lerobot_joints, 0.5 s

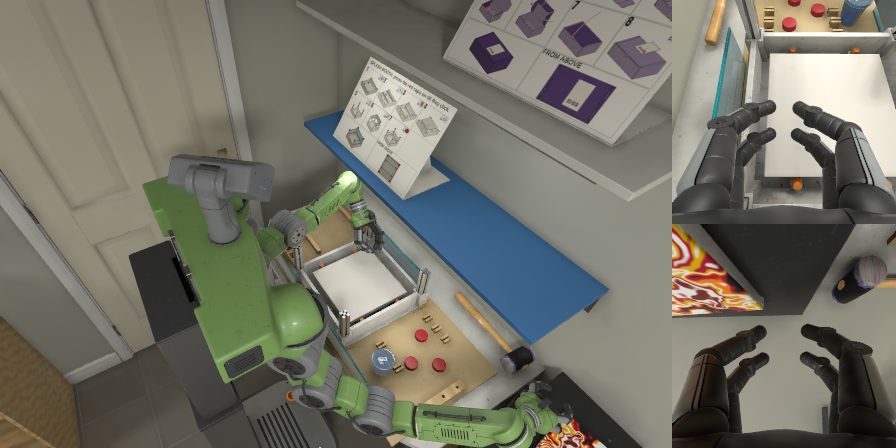R joints 44 13 30 66 64 -77 -115, 643 -534 159, 87 0 -50, 0 100 0, 37, tips 18 -27 146, 18 27 146, -18 27 146, -18 -27 147. L joints 17 10 72 14 93 -136 41, 566 177 138, -1 -67 -74, -100 3 -1, 17, tips 18 17 146, 18 -17 147, -18 -17 147, -18 17 147. Torso joints 695. Base. Camera -67 -603 1240, 37 61 -70, 85 -52 0
{"right_j1.pos": 44.5, "right_j2.pos": 13.1, "right_j3.pos": 30.4, "right_j4.pos": 65.6, "right_j5.pos": 63.7, "right_j6.pos": -76.8, "right_j7.pos": -115.2, "right_grip.pos": 30, "right_thumb_x.pos": 18.4, "right_thumb_y.pos": -26.5, "right_thumb_z.pos": 146.0, "right_index_x.pos": 18.4, "right_index_y.pos": 26.9, "right_index_z.pos": 146.3, "right_middle_x.pos": -18.4, "right_middle_y.pos": 27.2, "right_middle_z.pos": 146.2, "right_ring_x.pos": -18.4, "right_ring_y.pos": -26.7, "right_ring_z.pos": 146.6, "left_j1.pos": 17.1, "left_j2.pos": 9.9, "left_j3.pos": 72.0, "left_j4.pos": 14.4, "left_j5.pos": 93.0, "left_j6.pos": -135.7, "left_j7.pos": 40.6, "left_grip.pos": 14, "left_thumb_x.pos": 18.1, "left_thumb_y.pos": 16.7, "left_thumb_z.pos": 146.2, "left_index_x.pos": 18.4, "left_index_y.pos": -16.8, "left_index_z.pos": 146.8, "left_middle_x.pos": -18.4, "left_middle_y.pos": -16.9, "left_middle_z.pos": 146.6, "left_ring_x.pos": -18.4, "left_ring_y.pos": 16.7, "left_ring_z.pos": 146.6, "t1.pos": 694.5, "forward.pos": 0.0, "left.pos": 0.0, "turn_left.pos": 0.0}

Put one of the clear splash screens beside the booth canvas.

{"right_j1.pos": 44.5, "right_j2.pos": 12.3, "right_j3.pos": 32.5, "right_j4.pos": 64.2, "right_j5.pos": 63.7, "right_j6.pos": -76.8, "right_j7.pos": -115.3, "right_grip.pos": 30, "right_thumb_x.pos": 18.4, "right_thumb_y.pos": -27.0, "right_thumb_z.pos": 146.0, "right_index_x.pos": 18.4, "right_index_y.pos": 26.9, "right_index_z.pos": 146.3, "right_middle_x.pos": -18.4, "right_middle_y.pos": 26.4, "right_middle_z.pos": 146.1, "right_ring_x.pos": -18.4, "right_ring_y.pos": -26.8, "right_ring_z.pos": 146.5, "left_j1.pos": 8.0, "left_j2.pos": 30.2, "left_j3.pos": 49.4, "left_j4.pos": 15.8, "left_j5.pos": 83.4, "left_j6.pos": -123.3, "left_j7.pos": 39.7, "left_grip.pos": 14, "left_thumb_x.pos": 18.1, "left_thumb_y.pos": 16.8, "left_thumb_z.pos": 146.3, "left_index_x.pos": 18.4, "left_index_y.pos": -17.6, "left_index_z.pos": 146.5, "left_middle_x.pos": -18.4, "left_middle_y.pos": -16.9, "left_middle_z.pos": 146.9, "left_ring_x.pos": -18.4, "left_ring_y.pos": 17.0, "left_ring_z.pos": 146.7, "t1.pos": 692.1, "forward.pos": -0.1, "left.pos": 0.1, "turn_left.pos": 0.0}
